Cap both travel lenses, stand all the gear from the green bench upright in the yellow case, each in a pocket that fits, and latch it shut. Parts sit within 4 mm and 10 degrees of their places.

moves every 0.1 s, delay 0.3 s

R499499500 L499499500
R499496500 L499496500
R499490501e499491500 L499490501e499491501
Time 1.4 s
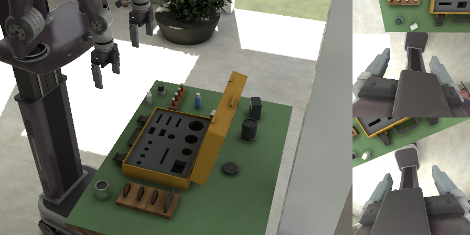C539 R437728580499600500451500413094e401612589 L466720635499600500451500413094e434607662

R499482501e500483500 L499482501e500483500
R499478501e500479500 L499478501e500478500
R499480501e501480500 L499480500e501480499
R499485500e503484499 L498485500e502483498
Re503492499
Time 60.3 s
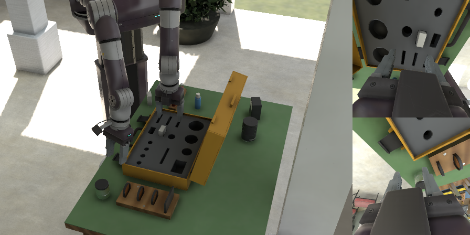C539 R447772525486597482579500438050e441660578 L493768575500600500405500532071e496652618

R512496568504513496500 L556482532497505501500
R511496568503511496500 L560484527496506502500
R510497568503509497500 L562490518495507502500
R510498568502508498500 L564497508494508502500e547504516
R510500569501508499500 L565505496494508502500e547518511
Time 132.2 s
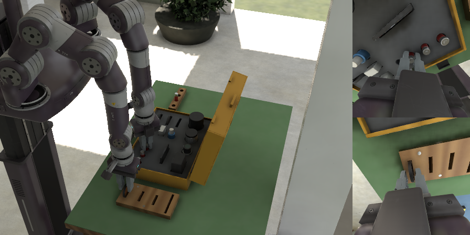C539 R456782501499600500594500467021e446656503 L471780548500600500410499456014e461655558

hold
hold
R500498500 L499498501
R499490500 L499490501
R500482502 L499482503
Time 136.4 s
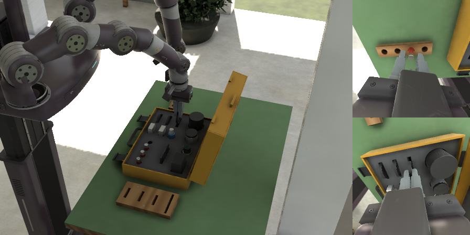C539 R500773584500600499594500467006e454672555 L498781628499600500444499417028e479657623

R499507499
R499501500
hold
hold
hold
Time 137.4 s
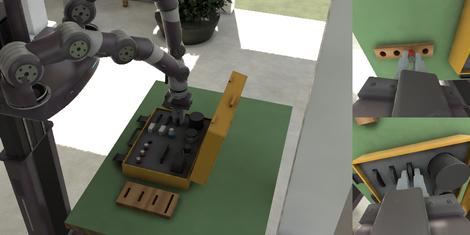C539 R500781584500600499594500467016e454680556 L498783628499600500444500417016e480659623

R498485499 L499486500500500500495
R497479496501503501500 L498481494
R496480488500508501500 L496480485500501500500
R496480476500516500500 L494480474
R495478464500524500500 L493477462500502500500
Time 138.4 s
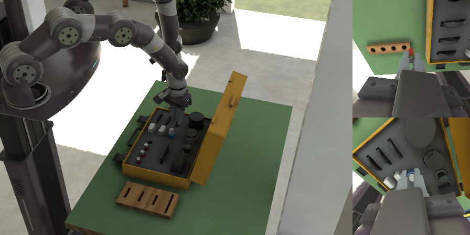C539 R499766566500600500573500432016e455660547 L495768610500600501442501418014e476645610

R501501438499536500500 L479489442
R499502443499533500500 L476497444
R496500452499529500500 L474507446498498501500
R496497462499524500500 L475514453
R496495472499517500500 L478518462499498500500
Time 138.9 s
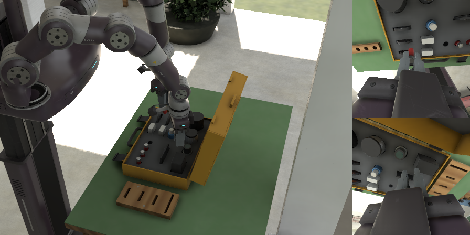C539 R500764535500600501520501402016e458651527 L487759582500600502442501419014e468635588

R498495483499510500500 L483518472
L488516480499499500500
L492511489
R499499501500500500500
hold
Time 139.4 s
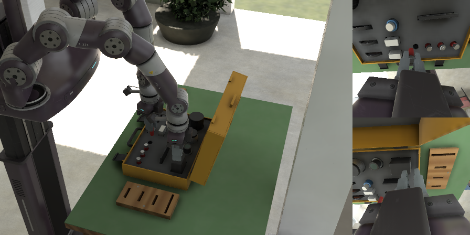C539 R498762516500600500481500402016e457649516 L475767558500600501444501417014e462642569

hold
hold
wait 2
R499499501
hold
R499499501
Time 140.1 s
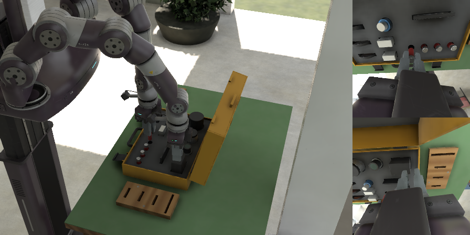C539 R499762517499600500480500402016e457649516 L474769556500600500444500417014e461644567

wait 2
L499505500
L499510500
L499510500
L499509500
L499514500
L498519501499500500500
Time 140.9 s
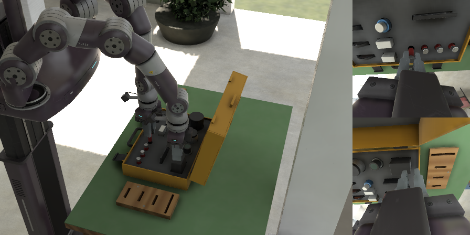C539 R499762517499600500481500402016e457649516 L474772556499600501444500417014e462647566

L499514501
L499506501
L499501500
hold
hold
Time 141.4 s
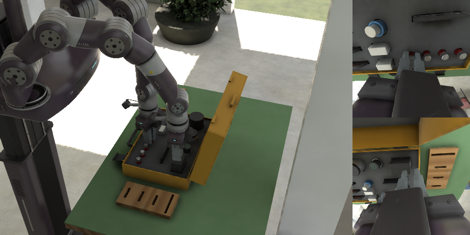C539 R499762517499600500481500402016e457649516 L474780556499600500444499417014e463654565

hold
L499499500500500500510
hold
hold
hold
R495498496 L499495501
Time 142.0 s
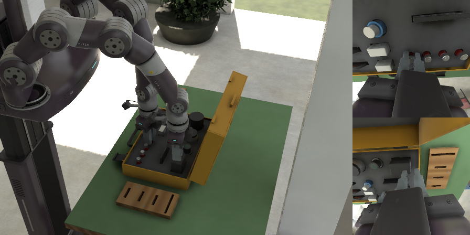C539 R499762517499600500480500402016e457649516 L474780556499600500444499417015e463655565

R488496488500502500500 L499486501501500499500
R480493478500503500500 L502478500501499499500
R471493469500504500500 L508473498501498500500
R469494465500505500500 L517468496500497500500
R471496466499504500500 L525461495500496500500
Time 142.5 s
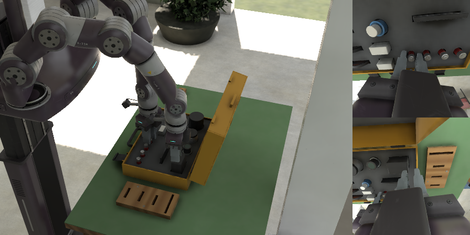C539 R497762515499600500480500402016e456647515 L474779556499600500444499417024e463652565

R476497471499503500500 L531456493499495499500
R481498479 L536453492499496498500
R488499487 L538451491498497497500
R494499495 L539451490498498495500
L539452489498499494500
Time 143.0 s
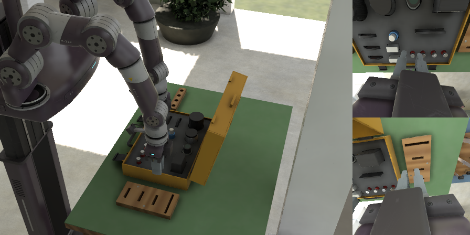C539 R483759499500600500473500404016e450640503 L482761554500600500449500414024e463637570

R499499501 L539453489497500494500
L541455489497500494500
L544456489497500494500
L546462489497498495500
L549469490498496496500
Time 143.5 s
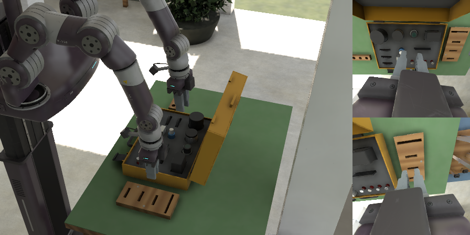C539 R479759494500600500472500404016e449639501 L506733548510599495452500412024e461624576

L548479491499493497500
L542490492500492498500
L534497493500492499500
L525502494499493499500
L515503497499495499500
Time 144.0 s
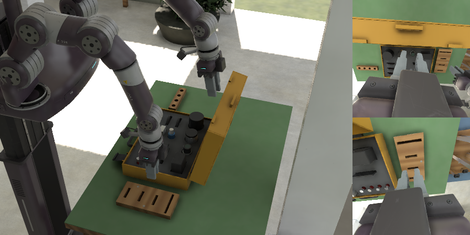C539 R479759494500600500472500404016e449639501 L529715542517598491456500410024e468625576

L505502499
L499500500500499499500
hold
hold
L499501501500500499540
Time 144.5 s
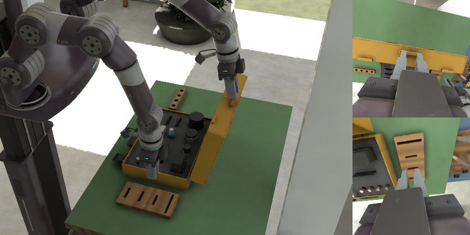C539 R479759494500600500472500404016e448639501 L544714539518598493468500405024e476635574

L499501501500500499540
L498501500500500500540
L498501500500500500513
L499501501
L499502501
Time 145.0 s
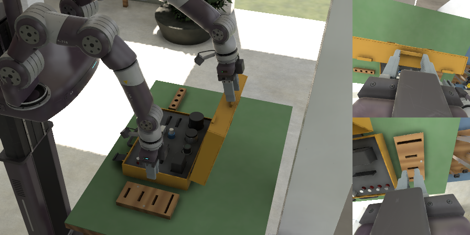C539 R479759494500600500472500404016e449639501 L544715539520598494468500405050e475634574

L498502501
L498502501
L499505501
L499508501
L499508501
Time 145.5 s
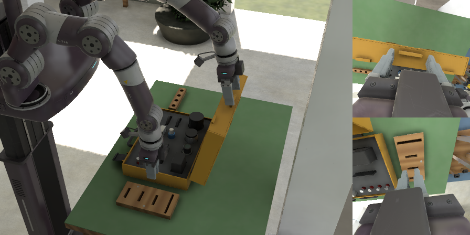C539 R479759494500600500472500404016e449639501 L544716539520598494468500405076e475635573

L499506500
hold
hold
hold
hold
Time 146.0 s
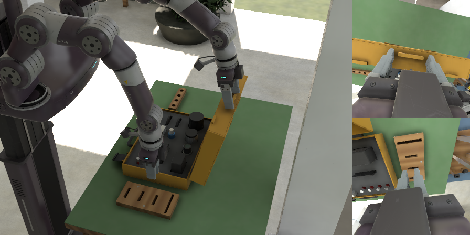C539 R479759494500600500472500404016e449639501 L544720539520598494468500405076e476637573

hold
L498499502
hold
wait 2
L499499501500500500476
hold
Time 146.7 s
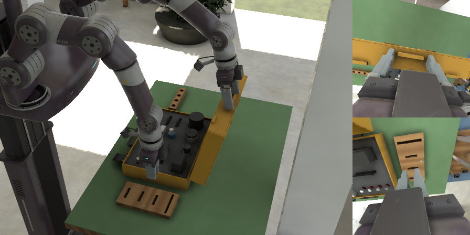C539 R479759494500600500472500404016e449639501 L544720539520598494468500405076e476637573

hold
hold
L494497502
L485495505500500501490
L473492509501500503500
R498499501500500500500 L463491512501500504500
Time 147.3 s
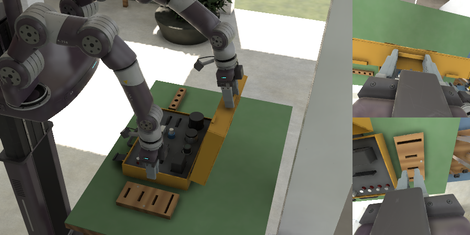C539 R479759494500600500472500404016e449639501 L544720539520598494468500405060e476637573

L458492514502500505500
L456495515502500505500
L457498515502500505500
L458501514502500505500
L459504514502500505500
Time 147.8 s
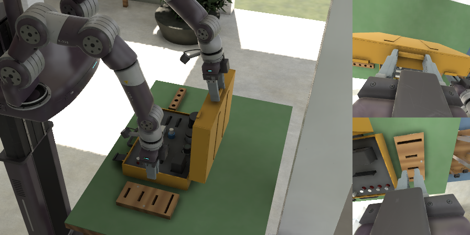C539 R479759494499600500472500404016e449639501 L530716544517598494468500405060e468625577

L458507514502500505500
L459510514502500505500
L460513514502500505500
L461516513502500505500
L463519513502500505500
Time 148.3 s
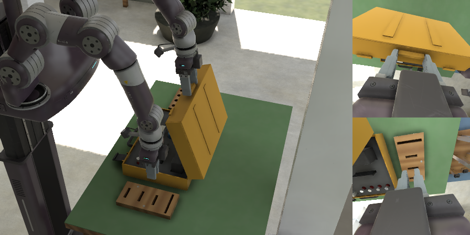C539 R479759494499600500472500404016e449639501 L507717551510599497468500405060e456615581

Re501500500 L465521512502500504500e493505501
L466524512501500504500
L468526511501500503500
L470528511
L473530510
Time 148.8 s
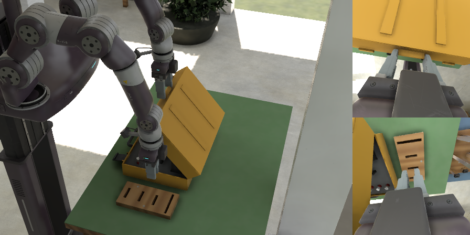C539 R479759494500600500472500404016e449639501 L487726558503600499468500405060e450614583

L475531509
L478533508
L479535507
L482536506
L484538506
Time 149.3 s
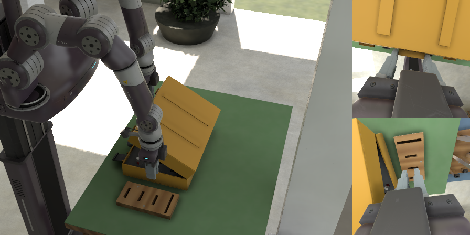C539 R479759494500600500472500404016e449639501 L471742564501600500468500405060e450620580

R499499500 L487536505
L490530503
L493522503
L495514502
L496508501
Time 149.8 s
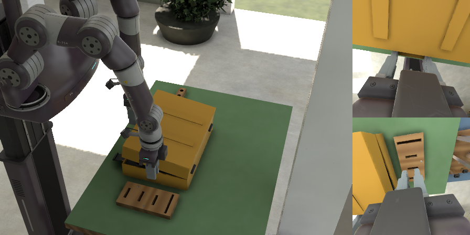C539 R479759494500600500472500404016e449639501 L462763567500600500468500405060e455637573

Le485507513
Le485507514
Le488506513
Le489506511
hold
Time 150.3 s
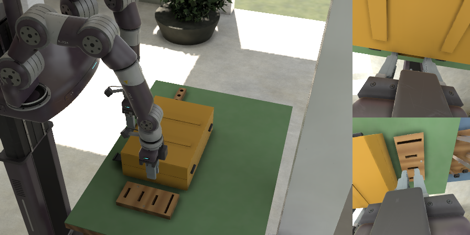C539 R479759494499600500472500404016e449639501 L460770568501600500468500405060e456643570

hold
R499499501500500500493 L497503501501500502510
L497503501501500502509
R499499500 L498503501500500501500
hold
R499498506 L496497502
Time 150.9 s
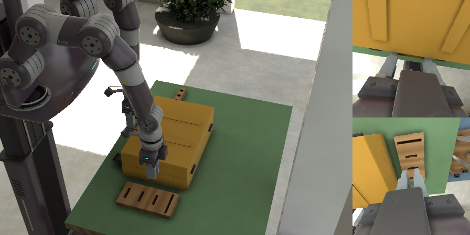C539 R479759494499600500472500404016e449639501 L460770568501600500468500405060e456643571

R498497517 L487494505500500499500
R496497530 L484497511
R494498541500501500500 L488505519
R494500550500502500500 L492513530
R494503555501504500500 L493519542
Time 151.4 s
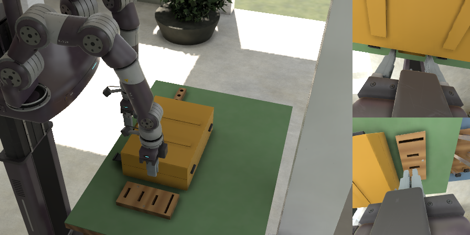C539 R479759497499600500472500404008e449639503 L457770568500600500468500405069e454643571

R494506554501504500500 L495523551
R495508547 L497525556500501500500
R496508537 L500525553
R497507527 L505524544
R497508516 L509521533502499500500
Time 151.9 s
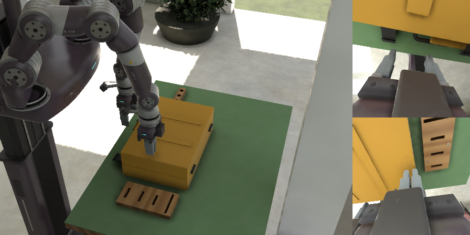C539 R476759520499600500468500405008e449638521 L453776584500600500468500405069e462651582

R498510505 L511515523
R498511499 L508508513
R499509499 L504503505
R500509499
hold
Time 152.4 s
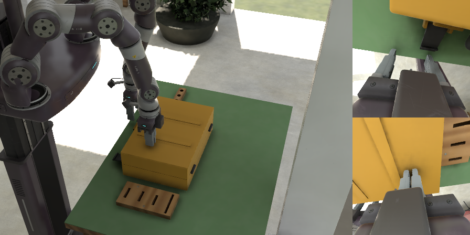C539 R475765535499600500467499406008e450643529 L457790608499600499468499405069e470664609

hold
hold
hold
hold
L502500498
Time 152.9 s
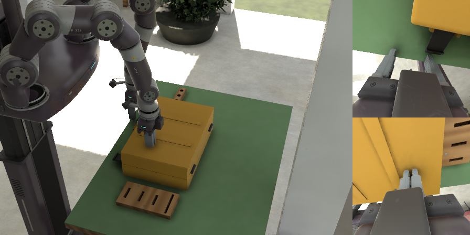C539 R475765535499600500467500406008e450643529 L457791609500600500468500405069e471665610

L503500497
hold
hold
hold
L504500499
L507501498
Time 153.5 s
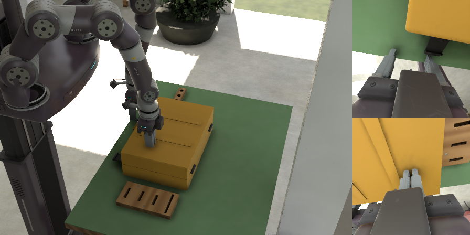C539 R475765535499600500467500406008e450643529 L458791609500600500468500405069e471665609

L507501497
L505498498
L503493499
L503489499
L505486498
L506484498
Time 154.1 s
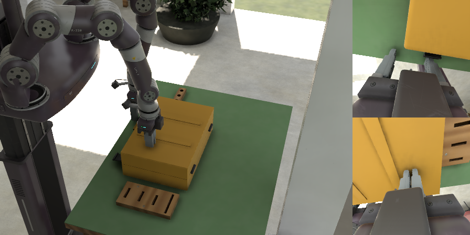C539 R475765535499600500467500406008e450643529 L460791608499600500468500405069e471665608

L509484497
L512485496
L515486495
L517489494
L519494494
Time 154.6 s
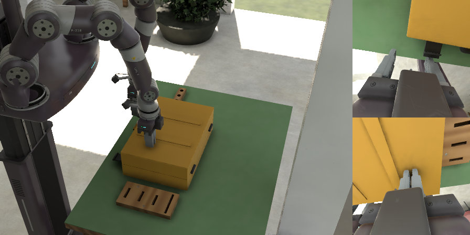C539 R475765535499600500467500406008e451644529 L460784608499600500467500405069e470657608

L519497494
L517499494
L515500494
L510500496
L509500498
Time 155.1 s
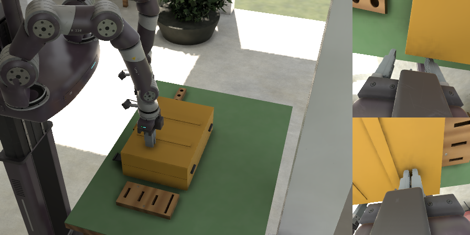C539 R475765535499600500467500406008e450643529 L469778605499600500468500405069e471652605

R500505499 L502500499
R499501499 L494499499
R499496499 L485493491
R499492499 L479486482
R498492499 L483489485
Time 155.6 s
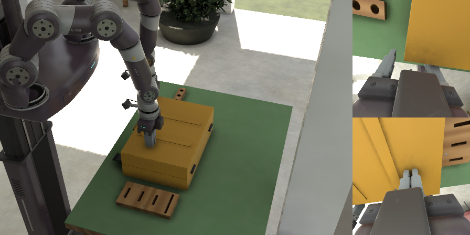C539 R475765535500600500467500406008e450643529 L470778605499600500467500406069e471652604

L491496494
hold
L500500501
hold
hold
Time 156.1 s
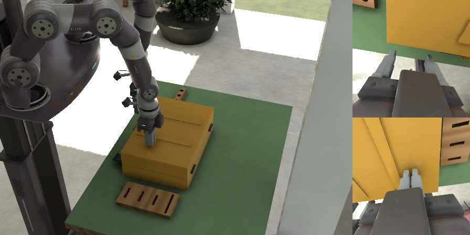C539 R475763535500600500467500406008e449641529 L464774599500600501468501405069e468648599

L497499499
L496499500
hold
hold
hold
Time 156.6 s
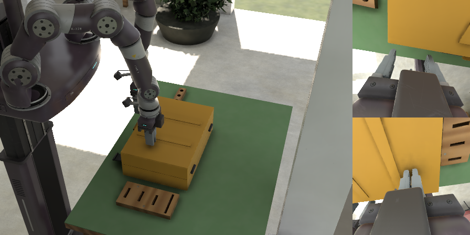C539 R476763535499600500467500406008e449641529 L464775600499600500468500405069e468648599

R489493501 L499489499500500500460
R477487503500501500500 L500477498500500500460
R466484508 L504469496500500500460
R458485514500501500500 L509465494500500500480
R459494520500502500500 L516471489500501500500
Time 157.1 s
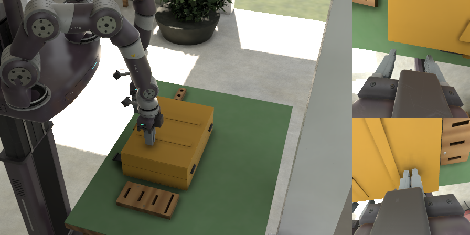C539 R474762535499600500467500406008e448640529 L464773600499600500468500405058e467646599

R462506524500503501500 L524480483
R466520523500503501500 L535490477500502500500
R468532518500503501500 L541498473
R468543509501501500500 L539506476
R469549500501499500500 L533510481500499500500
